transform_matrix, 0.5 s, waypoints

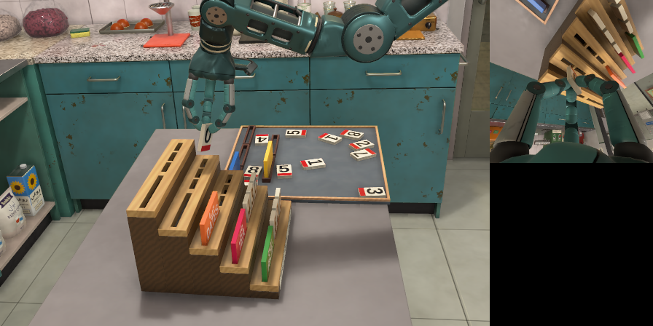R 627 168 220, 10 29 -95, -41 88 23, 7, tips 0 -9 151, 14 8 152, -9 5 151. Base. Camera 179 1066 644, 34 -82 -46, -93 -35 -6
matrix: -0.908 -0.406 0.099 0.627 -0.364 0.884 0.293 0.168 -0.206 0.230 -0.951 0.220; gripper: 0.007; thumb: 0.000 -0.009 0.151; index: 0.014 0.008 0.152; middle: -0.009 0.005 0.151
base: 0.000 0.000 0.000

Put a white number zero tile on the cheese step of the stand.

matrix: -0.755 -0.655 -0.024 0.637 -0.652 0.746 0.135 0.173 -0.071 0.118 -0.991 0.201; gripper: 0.000; thumb: 0.001 -0.005 0.149; index: 0.001 0.000 0.145; middle: -0.003 0.006 0.149
